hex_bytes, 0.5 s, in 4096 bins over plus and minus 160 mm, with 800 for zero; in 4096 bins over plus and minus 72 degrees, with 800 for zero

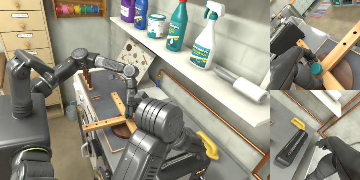R 150 429 310, 0 100 0, 90 0 44, 96, tips 15 -12 123, 21 106 124, 4 106 125, -13 107 122, -28 104 102. L 13 650 726, -2 100 1, -14 -2 99, 46, tips 15 -16 124, 23 -77 126, 6 -77 126, -10 -41 64, -21 -39 58. Base. Camera 762, 4 57 82, 100 -8 0

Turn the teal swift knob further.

7FF8008008008008000008008008008008008008008008008008008008008008007FF7FB7F781180226A85C800800800800800800800800800801812814800800800800800800
